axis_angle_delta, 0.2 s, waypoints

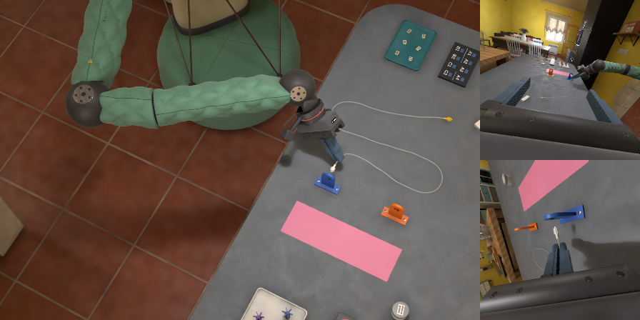R 863 -31 54, 68 21 -71, -56 -47 -68, 2. L 694 440 231, 59 -81 -7, -81 -59 0, 110. Camera 1605 -521 1826, -42 14 -90, 41 91 -6

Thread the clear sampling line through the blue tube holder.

right position: 1.2 -1.5 0.1; rotation: 0.62 -0.13 -0.77 0.7; gripper: 0.4
left position: 0.0 0.0 0.0; rotation: 0.69 -0.71 0.12 0.1
